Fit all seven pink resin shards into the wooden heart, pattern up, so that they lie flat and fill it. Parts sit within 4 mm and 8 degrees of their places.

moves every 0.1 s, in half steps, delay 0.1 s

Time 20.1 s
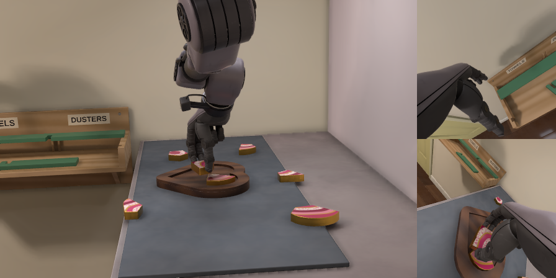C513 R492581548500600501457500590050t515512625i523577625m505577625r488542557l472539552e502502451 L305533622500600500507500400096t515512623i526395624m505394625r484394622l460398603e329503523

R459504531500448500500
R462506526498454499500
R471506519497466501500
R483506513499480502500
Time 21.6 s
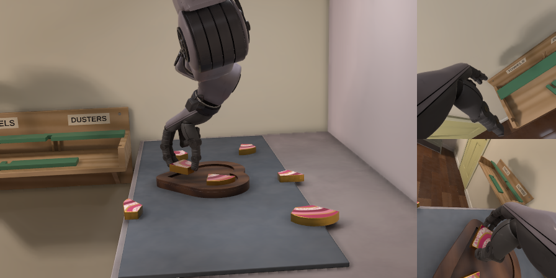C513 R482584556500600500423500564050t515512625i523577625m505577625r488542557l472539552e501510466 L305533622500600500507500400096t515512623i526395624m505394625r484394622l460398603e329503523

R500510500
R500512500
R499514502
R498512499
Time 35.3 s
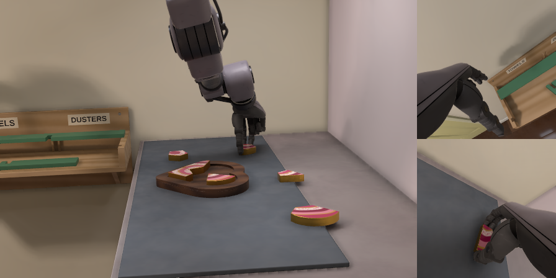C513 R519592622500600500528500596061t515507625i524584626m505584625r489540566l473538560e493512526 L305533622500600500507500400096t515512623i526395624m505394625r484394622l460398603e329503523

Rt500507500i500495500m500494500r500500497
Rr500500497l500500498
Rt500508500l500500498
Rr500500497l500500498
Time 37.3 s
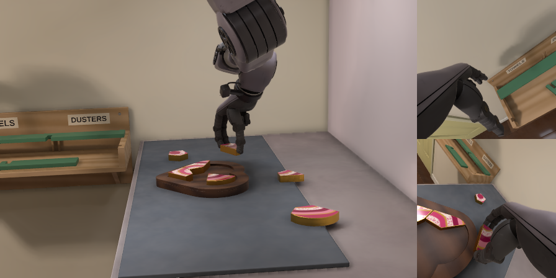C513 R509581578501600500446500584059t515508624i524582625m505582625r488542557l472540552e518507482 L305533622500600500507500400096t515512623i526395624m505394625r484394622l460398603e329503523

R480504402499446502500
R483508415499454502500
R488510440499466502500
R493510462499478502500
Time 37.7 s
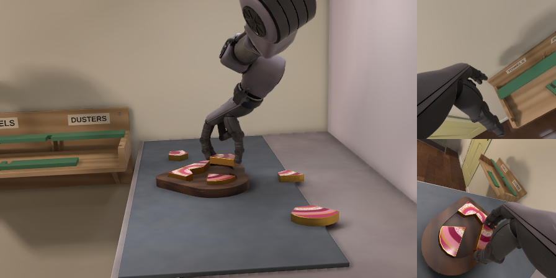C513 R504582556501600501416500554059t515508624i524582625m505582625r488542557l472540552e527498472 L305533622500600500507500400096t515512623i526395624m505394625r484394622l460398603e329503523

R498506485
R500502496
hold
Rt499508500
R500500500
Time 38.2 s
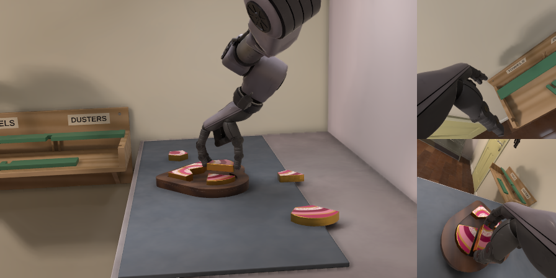C513 R503583553500600500413500549059t515508624i524582625m505582625r488542557l472540552e528498471 L305533622500600500507500400096t515512623i526395624m505394625r484394622l460398603e329503523

R500500500500498500500
hold
hold
R500502500
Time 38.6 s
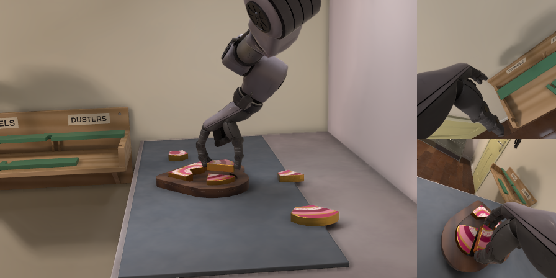C513 R503583552500600500412500548059t514508625i524582625m505582625r488542557l472540552e528498471 L305533622500600500507500400096t515512623i526395624m505394625r484394622l460398603e329503523

R500506500
R500508500
R500508500
R500510500
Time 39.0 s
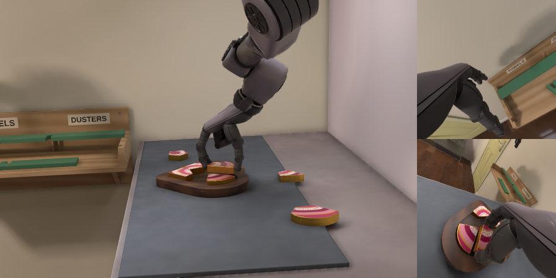C513 R503584552500600500412500548059t514508625i524582625m505582625r488542557l472540552e527499471 L305533622500600500507500400096t515512623i526395624m505394625r484394622l460398603e329503523

R500514500
R500514500
R500510500t501508500
R504506498
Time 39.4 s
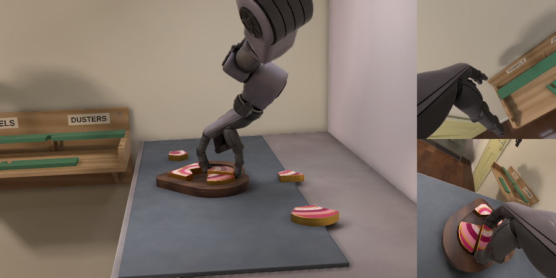C513 R503587552500600500412500548059t514508625i524582625m505582625r488542557l472540552e525501472 L305533622500600500507500400096t515512623i526395624m505394625r484394622l460398603e329503523

R508504495500502500500
R506502494500504500500
R502502497
R501502498
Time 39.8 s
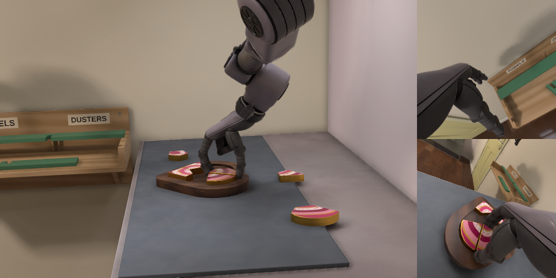C513 R504588552500600500413500549059t515508625i524582625m505582625r488542557l472540552e525500472 L305533622500600500507500400096t515512623i526395624m505394625r484394622l460398603e329503523

hold
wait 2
Rt501504500i500499500m500497499
R500502500t501500500i500499500m500499500
Rt500499500i500501500m500501500
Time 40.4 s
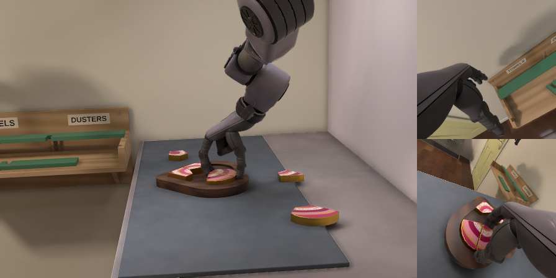C513 R504588552500600500413500549060t515507625i524582625m505582625r488542557l472540552e525500472 L305533622500600500507500400096t515512623i526395624m505394625r484394622l460398603e329503523

hold
Rt499499500i500502500m500501500
Rt499498500m500502500
Rt500496500i500503500m500503500
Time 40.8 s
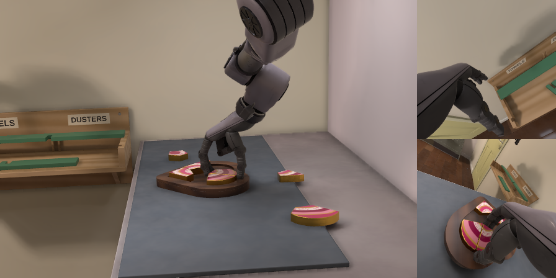C513 R504588552500600500413500549062t515507624i524584625m505584625r488542557l472540552e525500472 L305533622500600500507500400096t515512623i526395624m505394625r484394622l460398603e329503523

Rt500496500
Rt500496500
R500498500
R500488500
R502476501t500501500i500502500m500502500r500499502l500499502
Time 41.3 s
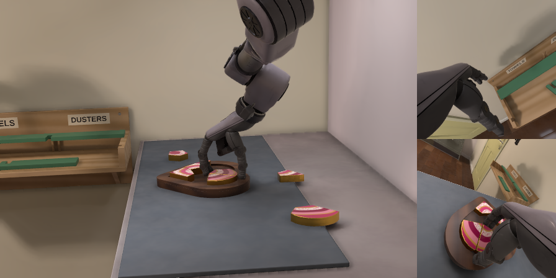C513 R504588552500600500413500549069t515502625i524586625m505586625r488542557l472540552e525500472 L305533622500600500507500400096t515512623i526395624m505394625r484394622l460398603e329503523

R512472500500506500500t500503500r500499505l500499504
R526474504500516500500r500499506l500499505
R546480510500528500500r500499505l500499504
R567488514500540500500r500499504l500499503
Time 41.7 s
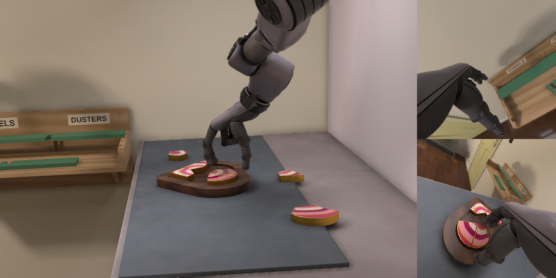C513 R508582552500600500418500557068t515504625i524588625m505588625r489541563l473538557e531495470 L305533622500600500507500400096t515512623i526395624m505394625r484394622l460398603e329503523

R585496516500550500500
R592504519500556500500l500500501
R590512519500556500500
R584520518501552498500
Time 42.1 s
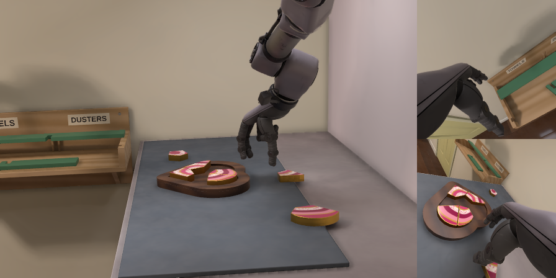C513 R526582556500600499445500583068t515505625i524588625m505588625r489540566l473538559e539487471 L305533622500600500507500400096t515512623i526395624m505394625r484394622l460398603e329503523

R561524513501538498500
R538526508501522498500
R518518505501512498500
hold
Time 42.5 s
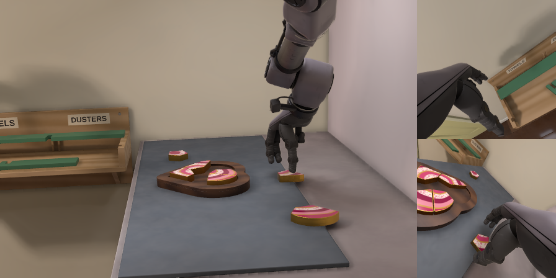C513 R538586558500600500467500594068t515505625i524588625m505588625r489540566l473538559e538488472 L305533622500600500507500400096t515512623i526395624m505394625r484394622l460398603e329503523

hold
R500500500
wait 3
R502512501t500502500i500497500m500497500
R502522501t500506500i499494500m500493500
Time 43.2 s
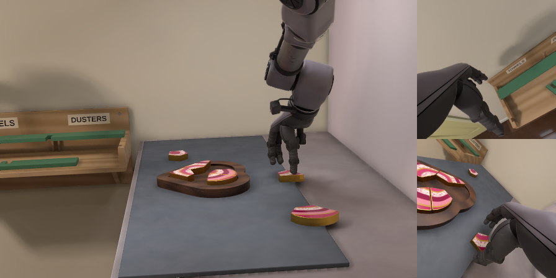C513 R538587559500600500467500595068t515505625i524588625m505588625r489540566l473538559e537490473 L305533622500600500507500400096t515512623i526395624m505394625r484394622l460398603e329503523

R500524500t500509500i499491500m500490500
R500518500t500511500i499490500m500490500
R500510500t500511500i499489500m500490500
Rt500510500i499489500m500489500
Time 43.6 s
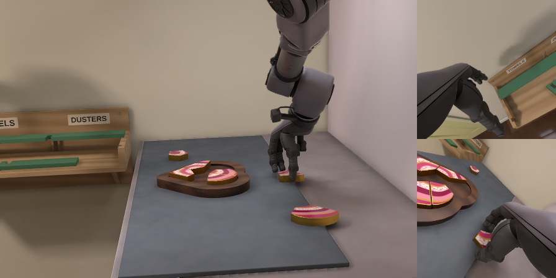C513 R539591559500600500467500595046t515515625i523577625m505577625r489540566l473538559e534493474 L305533622500600500507500400096t515512623i526395624m505394625r484394622l460398603e329503523

R500502500t500510500i500495500m500495500
Rt500501500i500495500m500499500
Rt500502499i500499500m500497499
Rt501506498i500497499m500495498r500500498l500500498
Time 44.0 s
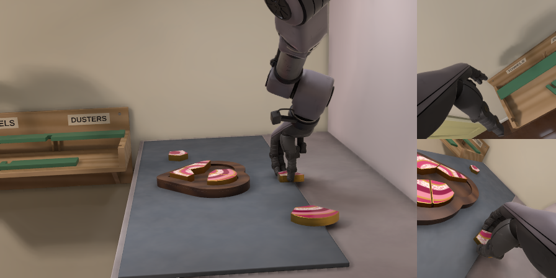C513 R539592559500600500467500595034t515520625i522568626m505572626r489540566l473538559e534493474 L305533622500600500507500400096t515512623i526395624m505394625r484394622l460398603e329503523

Rr500500497
Rt500508499i500497499m500494499r500500497l500500497
Rr500500497
Rr500500497l500500498
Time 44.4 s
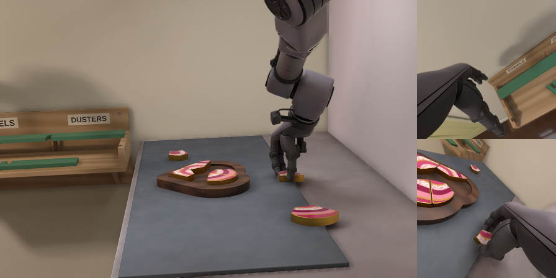C513 R539592559500600500467500595032t515521624i522567625m505570625r489540563l473538556e534493474 L305533622500600500507500400096t515512623i526395624m505394625r484394622l460398603e329503523

Rr500500497l500500498
hold
Rr500501498l500501498
hold
R500498500
R500486500r500501499l500501499
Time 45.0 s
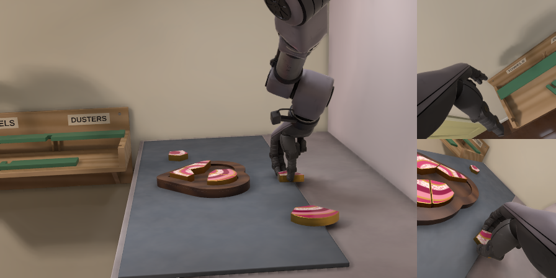C513 R539592559500600500467500595032t515521624i522566625m505570626r488541558l473539553e534493474 L305533622500600500507500400096t515512623i526395624m505394625r484394622l460398603e329503523

R498470499
R490460496500504500500
R477456495500510500500
R456466491500518500500
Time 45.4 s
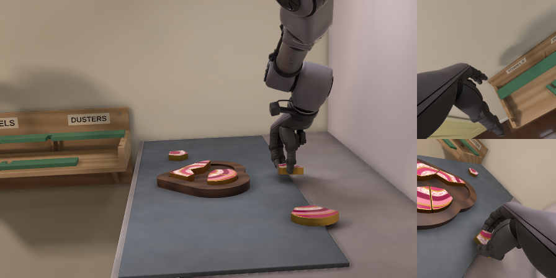C513 R538586558500600500468500595032t515521624i522567625m505570626r488542558l472539552e537489472 L305533622500600500507500400096t515512623i526395624m505394625r484394622l460398603e329503523

R438480486500524500500
R423492484500530500500
R416498482502534501500
R411500484502536501500
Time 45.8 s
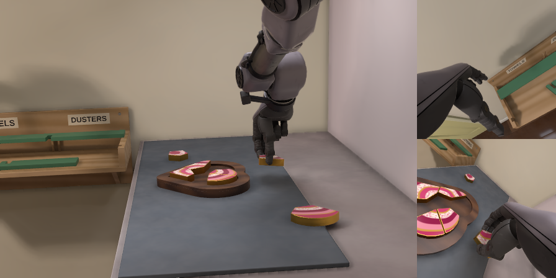C513 R526581556501600499485501599032t515521624i522566625m505570626r488542558l472539552e529493462 L305533622500600500507500400096t515512623i526395624m505394625r484394622l460398603e329503523

R414500483500534500500
R415500484500534500500
R415502484500534500500
R420504485500532500500
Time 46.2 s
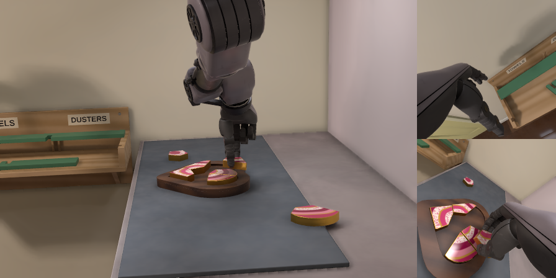C513 R506581552500600500512500599032t515521624i522567625m505570626r488542558l472539552e502503452 L305533622500600500507500400096t515512623i526395624m505394625r484394622l460398603e329503523

R430508487500528500500
R451510488500520500500
R471508493500512500500
R488504497
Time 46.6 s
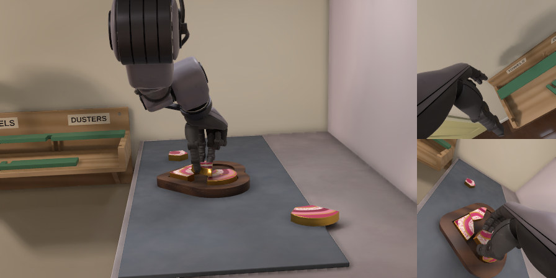C513 R491582549500600500532500595032t515521624i522567625m505570626r488542558l472539552e477506450 L305533622500600500507500400096t515512623i526395624m505394625r484394622l460398603e329503523

R496502500
R500500500500500500500
R500500500
hold
hold
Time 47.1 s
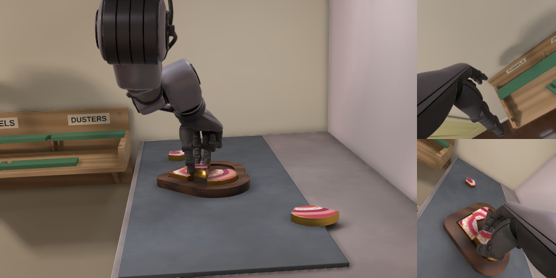C513 R490583548500600500535500594032t515521624i522567625m505570626r488542558l472539552e474506450 L305533622500600500507500400096t515512623i526395624m505394625r484394622l460398603e329503523

hold
R499502497
R500504493500498500500
R499504490
R499506490
R497508493
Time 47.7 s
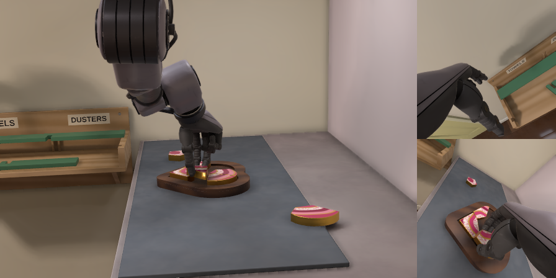C513 R490584547500600500534500594032t515521624i522567625m505570626r488542558l472539552e474505449 L305533622500600500507500400096t515512623i526395624m505394625r484394622l460398603e329503523

R499510497
R500508500
R501506503
R500504507
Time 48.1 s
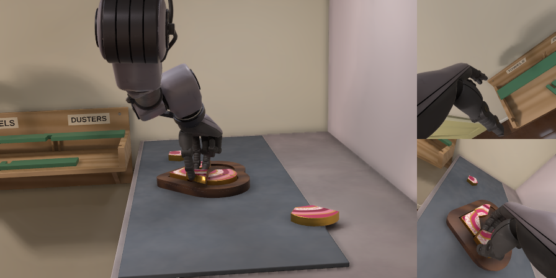C513 R489585546500600500534500594032t515521624i522567625m505570626r488542558l472539552e474506449 L305533622500600500507500400096t515512623i526395624m505394625r484394622l460398603e329503523

R501502510
R499500509
R500500507t499507499i500499500m500494498r500501500
R500502507
